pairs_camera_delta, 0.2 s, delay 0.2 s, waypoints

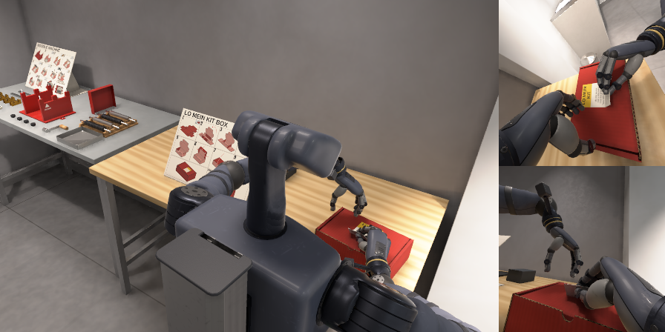R 344 213 1236, -19 -5 98, 45 -89 4, 0, tips 15 42 123, 18 52 125, 4 51 125, -12 47 120, -27 49 110. L 314 144 1302, -13 85 50, -98 -19 7, 60, tips 15 -9 124, 21 -84 125, 4 -84 126, -12 -85 122, -28 -87 109. Base. Camera 1696, 2 -87 -50

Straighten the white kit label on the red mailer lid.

R: position x=+1 y=+1 z=+1 rotation rx=-0.1 ry=+0.0 rz=+0.1 thumb thumb_x=+1 thumb_y=+15 thumb_z=-6 index index_x=+1 index_y=-15 index_z=-7 middle middle_x=+0 middle_y=-4 middle_z=-2 ring ring_x=+0 ring_y=-1 ring_z=+0 little little_x=+0 little_y=+0 little_z=+0 | L: position x=+24 y=+49 z=-18 rotation rx=-0.6 ry=+7.5 rz=+1.0 grip=-1 thumb thumb_x=+0 thumb_y=+0 thumb_z=+0 index index_x=+0 index_y=+0 index_z=+0 ring ring_x=+0 ring_y=+1 ring_z=+0 little little_x=+0 little_y=+0 little_z=+0 | base forward=+0 left=+0 turn_left=+0.1
